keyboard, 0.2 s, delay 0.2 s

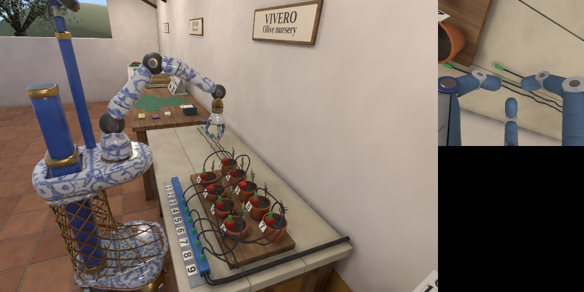R -2 515 1117, -3 100 -2, -28 1 96, 30, tips 0 -23 133, 20 12 133, -19 12 133. Base. Camera 680, 1 45 89, 100 -3 0

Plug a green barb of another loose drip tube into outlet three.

> d13 f13 w2 e19
